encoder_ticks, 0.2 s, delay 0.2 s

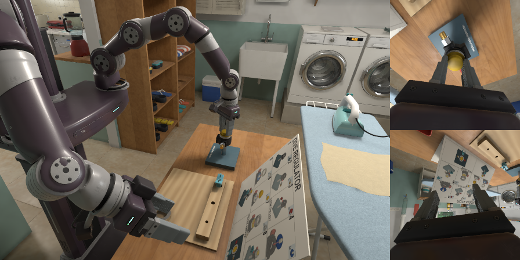R joints 30 14 52 75 74 44 -135, 539 -296 1071, 60 41 -68, -67 72 -15, 76. L joints 10 52 11 80 0 38 40, 530 274 947, 0 0 -100, -77 63 -1, 33. Torso joints 798. Base. Camera 670 -562 1453, -27 81 -52, 95 32 1
2392,2203,2634,2903,2885,2544,510,76,2167,2635,2168,2958,2053,2476,2501,33,798,0,0,2048

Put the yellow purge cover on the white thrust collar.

2392,2204,2634,2902,2885,2544,510,76,2168,2638,2169,2957,2052,2473,2501,23,798,0,0,2048
